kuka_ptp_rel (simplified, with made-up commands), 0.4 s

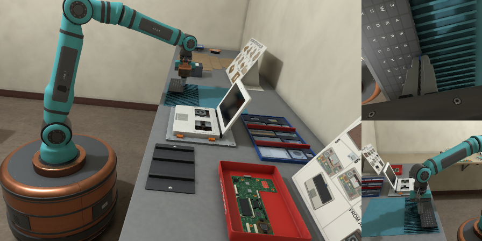R joints -93 9 99 0 72 114, 23 672 34, 0 0 -100, 36 93 0, 1. Camera 1367 155 478, -84 33 -43, 32 94 9

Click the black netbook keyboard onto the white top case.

PTP_REL {A1 6.66, A2 -0.72, A3 -1.08, A4 -0.01, A5 1.78, A6 -6.66}
GRIP(0.1)
